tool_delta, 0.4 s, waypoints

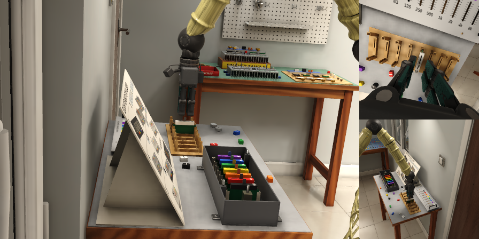R 51 420 1599, 0 100 0, -8 0 100, 25. Camera 517, 2 28 96, 100 -7 0

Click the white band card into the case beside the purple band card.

R500499541
